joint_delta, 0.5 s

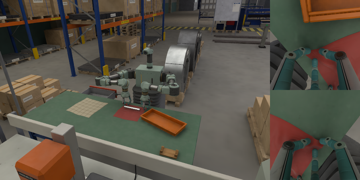R joints 90 43 -86 139 -125 113 68, 335 -167 865, 0 0 -100, -99 16 0, 30, tips 0 -23 146, 20 12 147, -20 12 146. L joints 95 21 -92 127 -121 105 73, 351 45 865, 1 0 -100, 100 1 1, 28, tips 0 21 146, 19 -11 147, -19 -12 146. Torso joints 265. Base. Camera 1850 511 1814, -84 -32 -43, -34 94 -3

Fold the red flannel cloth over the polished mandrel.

R501487498484499500497485t500508501i492495500m506497501 L498488497482499498494484t500491500i492505500m506504500 B500500500
